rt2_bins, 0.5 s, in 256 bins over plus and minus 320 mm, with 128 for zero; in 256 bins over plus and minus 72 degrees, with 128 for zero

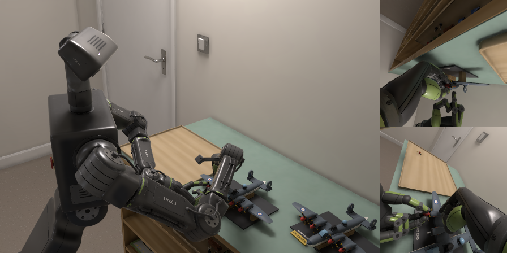R 482 116 87, 2 17 -99, 17 97 17, 0, tips 21 44 80, 17 48 125, 6 44 74, -10 40 66, -22 38 59. L 436 101 58, 98 18 11, -19 54 82, 6, tips 14 -33 125, 25 -55 126, 6 -53 125, -10 -41 61, -21 -40 55. Base. Camera -28 -1123 969, 28 85 -45, 95 -31 1

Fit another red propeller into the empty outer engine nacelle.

0 128 128 128 128 128 128 255 128 128 128 128 128 128 128 128 128 128 128 128 128 128 128 128 128 128 128 128 128 180 129 130 128 127 123 128 128 123 128 128 128 130 128 128 129 128 128 128
